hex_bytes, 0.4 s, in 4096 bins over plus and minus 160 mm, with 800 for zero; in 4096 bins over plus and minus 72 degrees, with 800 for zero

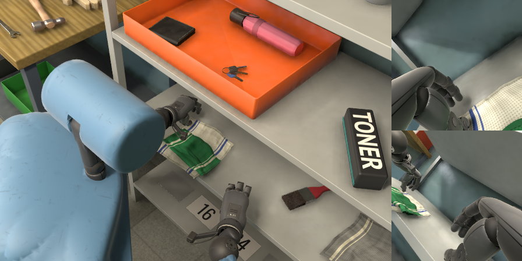R 125 1023 698, 18 77 62, 22 -64 73, 31, tips 17 23 123, 26 70 125, 6 70 125, -15 70 121. L 7 1061 1072, 25 88 40, -47 48 -75, 29, tips 17 -25 123, 26 -70 125, 6 -70 125, -15 -70 121. Camera 1087, 1 73 69, 100 -2 0

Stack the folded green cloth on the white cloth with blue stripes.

8007FF7FF800800800ADB80080080080080080080080080080080080066F6808D97EF7D77B3A72800800800800800800800800800800800800
